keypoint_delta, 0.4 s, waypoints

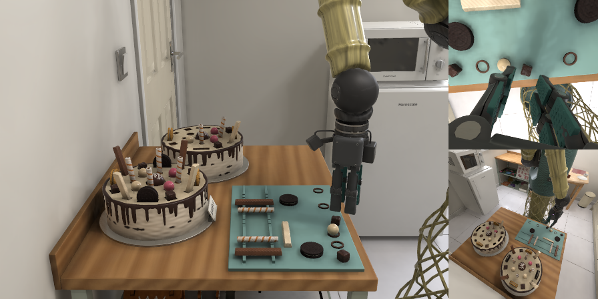R 243 440 859, -1 100 1, 41 0 91, 35. Base. Camera 512, -1 35 94, 100 2 0

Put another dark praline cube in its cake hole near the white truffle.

R499503501500500500500500499 B500500500
